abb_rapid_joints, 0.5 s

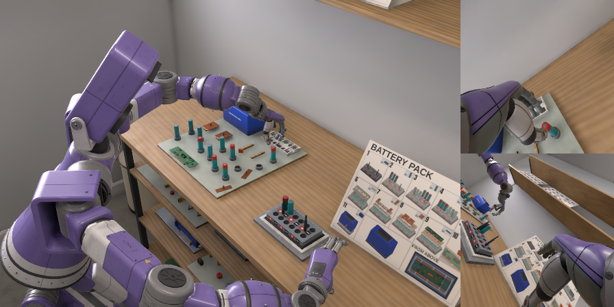R joints 111 54 -108 63 17 47 51, 657 -246 151, 56 48 -68, 21 71 68, 96, tips 15 -12 123, 21 106 124, 4 106 125, -13 107 122. L joints 109 61 -86 86 54 -69 64, 607 401 115, -1 0 -100, -85 -53 0, 30, tips 15 -24 124, 24 -69 125, 6 -69 126, -10 -40 66. Torso joints 437. Base. Camera 367 -1087 1105, 4 82 -57, 100 -8 -3
T_ROB_R: MoveAbsJ [110.6,54.3,-108.3,63.4,17.2,46.8,51.1], vmax, fine, tool0;
T_ROB_R: g_MoveTo 96.0;
T_ROB_R: Set_thumb [15.0,-12.1,123.1];
T_ROB_R: Set_index [21.1,105.7,124.2];
T_ROB_R: Set_middle [4.0,106.4,125.3];
T_ROB_R: Set_ring [-12.5,106.8,121.6];
T_ROB_L: MoveAbsJ [108.7,61.0,-86.4,85.9,54.4,-69.3,63.8], vmax, fine, tool0;
T_ROB_L: g_MoveTo 29.8;
T_ROB_L: Set_thumb [14.9,-24.4,124.5];
T_ROB_L: Set_index [24.2,-69.2,125.3];
T_ROB_L: Set_middle [6.4,-69.3,125.7];
T_ROB_L: Set_ring [-9.9,-40.4,65.7];
Set_torso [437.4];
Set_base [0.0,0.0,0.0];

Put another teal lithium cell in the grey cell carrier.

T_ROB_R: Set_thumb [14.9,-12.0,123.1];
T_ROB_R: Set_index [21.1,105.6,124.3];
T_ROB_R: Set_middle [3.9,106.3,125.3];
T_ROB_R: Set_ring [-12.6,106.7,121.6];
T_ROB_L: MoveAbsJ [106.6,61.5,-86.5,84.7,53.5,-66.4,63.6], vmax, fine, tool0;
T_ROB_L: g_MoveTo 29.7;
T_ROB_L: Set_thumb [15.1,-24.5,124.5];
T_ROB_L: Set_middle [6.4,-70.0,125.1];
T_ROB_L: Set_ring [-9.9,-40.8,65.3];
Set_base [0.0,0.1,0.0];
